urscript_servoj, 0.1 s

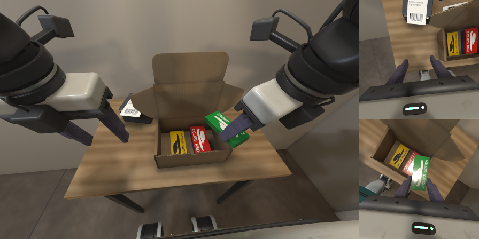R joints 123 55 -85 138 110 -89 62, 323 -164 142, 29 9 -95, 39 -92 3, 50. L joints 118 45 -83 130 111 -96 87, 332 150 145, 21 0 -98, -1 -100 0, 76. Torso joints 195. Base. Head -6 47. Camera 150 -8 384, 68 -7 -73, -10 -99 0
servoj([2.1396, 0.9592, -1.4908, 2.4159, 1.9162, -1.5599, 1.0902]) # right
rq_move(155) # right
servoj([2.0674, 0.7884, -1.4524, 2.2761, 1.9344, -1.6775, 1.5143]) # left
rq_move(104) # left
set_torso([0.195])
set_base([0.000, 0.000, 0.0000])
set_head([-0.1028, 0.8131])

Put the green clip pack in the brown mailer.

servoj([2.1699, 0.6855, -1.5437, 2.3573, 1.8512, -1.5068, 1.4490]) # right
rq_move(164) # right
servoj([2.0655, 0.7911, -1.4528, 2.2781, 1.9327, -1.6753, 1.5130]) # left
set_base([0.000, 0.000, -0.0007])
